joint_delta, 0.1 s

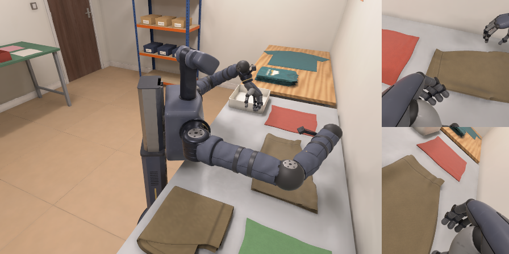R joints 95 40 -90 82 108 -59 -24, 614 -133 123, 0 0 -100, 46 89 0, 48, tips 15 15 125, 21 78 126, 4 78 125, -13 78 122, -27 80 109. L joints 64 63 -33 126 98 -89 76, 407 174 217, -30 -57 -77, -94 3 35, 47, tips 15 -15 124, 21 -78 125, 4 -78 125, -13 -78 122, -27 -80 110. Torso joints 576. Base. Camera -15 -942 819, 7 84 -54, 100 -7 2

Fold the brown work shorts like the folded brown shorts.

R500500500500501500500499t500500500m500500500l500500500 L599470385497482484563501t500501500i500500500m500501500r500500500l500500500 B500500500
